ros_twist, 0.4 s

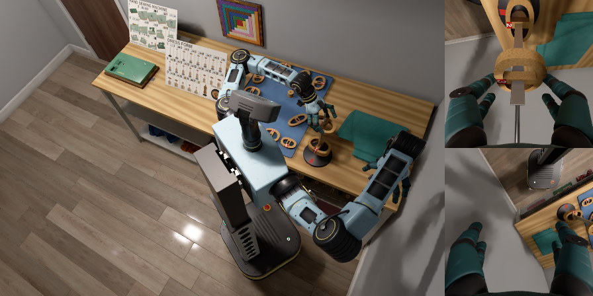R 332 -342 491, 0 0 -100, 0 100 0, 112, tips 19 -66 131, 19 66 131, -19 66 131, -19 -66 131. L 423 36 293, 20 -56 -80, 94 33 0, 69, tips 19 44 132, 19 -41 131, -19 -49 131, -19 49 131. Base. Camera -192 -544 1504, 13 51 -85, 86 -48 -16

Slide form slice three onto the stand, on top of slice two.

right_twist: {linear: {x: 0.000, y: 0.000, z: 0.000}, angular: {x: 0.00, y: 0.00, z: 0.00}}
right_gripper: {position: 0.112}
right_thumb: {thumb_x: 0.000, thumb_y: 0.000, thumb_z: 0.000}
right_index: {index_x: 0.000, index_y: 0.000, index_z: 0.000}
right_middle: {middle_x: 0.000, middle_y: 0.000, middle_z: 0.000}
right_ring: {ring_x: 0.000, ring_y: 0.000, ring_z: 0.000}
left_twist: {linear: {x: -0.001, y: 0.000, z: -0.177}, angular: {x: 0.00, y: 0.00, z: 0.00}}
left_gripper: {position: 0.055}
left_thumb: {thumb_x: 0.000, thumb_y: 0.000, thumb_z: 0.000}
left_index: {index_x: 0.000, index_y: 0.000, index_z: 0.000}
left_middle: {middle_x: 0.000, middle_y: 0.000, middle_z: 0.000}
left_ring: {ring_x: 0.000, ring_y: 0.000, ring_z: 0.000}
cmd_vel: {linear: {x: 0.000, y: 0.000}, angular: {z: 0.000}}
